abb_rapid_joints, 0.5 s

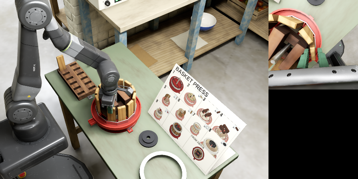R joints 14 27 111 1 43 31, 389 -147 164, 0 1 -100, -71 -71 0, 22. Torso joints 480. Base. Camera -5 -865 1210, 39 54 -75, 82 -58 1
MoveAbsJ [13.8,26.6,110.8,0.5,42.6,30.8], vmax, fine, tool0;
g_MoveTo 21.9;
Set_torso [480.2];
Set_base [0.0,0.0,0.0];

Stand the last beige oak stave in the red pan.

MoveAbsJ [9.8,20.4,110.2,0.5,49.5,32.7], vmax, fine, tool0;
g_MoveTo 29.9;
Set_base [-0.1,0.0,0.0];
